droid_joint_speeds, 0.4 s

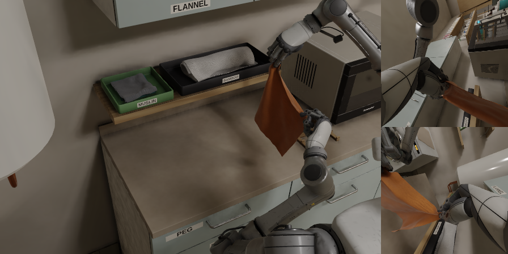R joints 93 33 -35 64 106 -85 -71, 747 2 379, 42 31 -85, -47 88 8, 0, tips 18 48 134, 27 55 136, 7 53 137, -12 51 132. L joints 36 13 -53 123 -50 -59 10, 578 -38 259, 99 14 -7, -15 73 -67, 0, tips 20 -55 130, 26 -62 137, 6 -53 133, -11 -46 60. Torso joints 662. Base. Camera -330 543 996, 78 -18 -61, -23 -97 -1

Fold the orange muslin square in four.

[-0.06, -0.06, -0.09, 0.00, -0.10, 0.13, 0.18, 1.00, 0.000, 0.000, 0.000, 0.000, 0.000, 0.000, 0.000, 0.000, 0.000, 0.000, 0.000, 0.000, 0.24, -0.03, -0.06, 0.15, 0.42, -0.67, -0.39, 1.00, 0.000, 0.000, 0.000, 0.000, 0.000, 0.000, 0.000, 0.000, 0.000, 0.000, 0.000, 0.000, 0.000, 0.000, 0.000, 0.000]
